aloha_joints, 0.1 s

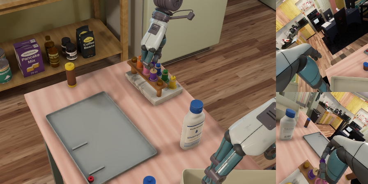R joints 81 101 -80 121 95 -35 -14, 503 -484 1048, 7 3 -100, 87 49 8, 5, tips 24 39 133, 27 73 136, 9 55 81. L joints 105 46 -63 112 67 -98 58, 686 158 1329, 0 0 -100, -100 0 0, 119, tips 22 14 152, 30 -130 154, 6 -130 154. Torso joints 530. Base. Camera 1052 411 1886, -35 -64 -68, -88 47 2
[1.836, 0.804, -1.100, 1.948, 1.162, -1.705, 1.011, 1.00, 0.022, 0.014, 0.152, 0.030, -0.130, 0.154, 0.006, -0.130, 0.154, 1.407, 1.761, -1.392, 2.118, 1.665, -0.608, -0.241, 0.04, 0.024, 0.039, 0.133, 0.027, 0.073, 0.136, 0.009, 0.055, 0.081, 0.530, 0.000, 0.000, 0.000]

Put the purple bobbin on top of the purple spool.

[1.834, 0.802, -1.102, 1.943, 1.159, -1.702, 1.009, 1.00, 0.022, 0.014, 0.152, 0.030, -0.130, 0.154, 0.006, -0.130, 0.154, 1.398, 1.787, -1.419, 2.111, 1.712, -0.587, -0.308, 0.00, 0.024, 0.042, 0.132, 0.028, 0.069, 0.134, 0.009, 0.055, 0.081, 0.531, 0.000, 0.000, 0.000]
